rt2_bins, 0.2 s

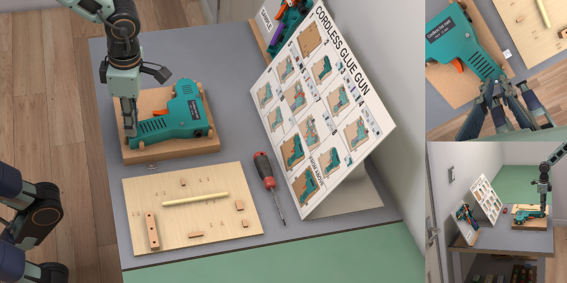R 408 -70 904, 0 0 -100, -28 -96 0, 16. Base. Camera 338 -1027 1880, 17 66 -73, 97 -23 3

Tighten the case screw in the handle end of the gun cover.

0 128 128 128 128 128 129 255 128 128 128
